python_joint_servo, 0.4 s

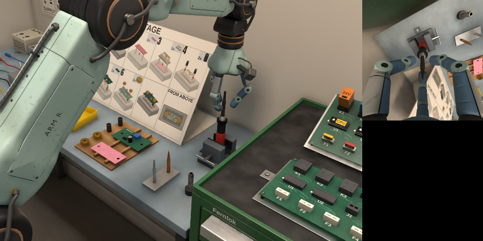R joints -12 26 67 -2 76 -127, 549 113 178, -1 0 -100, -76 65 1, 30, tips 0 -23 146, 20 12 147, -20 11 146. Torso joints 152. Base. Camera -31 -481 641, 51 67 -54, 81 -59 3
arm.servo_j([-0.209, 0.445, 1.175, -0.039, 1.332, -2.222])
arm.gripper.move(0.030)
arm.move_thumb(0.000, -0.023, 0.146)
arm.move_index(0.020, 0.012, 0.147)
arm.move_middle(-0.020, 0.011, 0.146)
torso.move(0.152)
base.move(0.000, 0.000, 0.000)

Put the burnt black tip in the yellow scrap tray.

arm.servo_j([-0.208, 0.445, 1.178, -0.039, 1.328, -2.222])
arm.gripper.move(0.021)
arm.move_thumb(0.000, -0.019, 0.147)
arm.move_index(0.015, 0.009, 0.147)
arm.move_middle(-0.017, 0.009, 0.147)
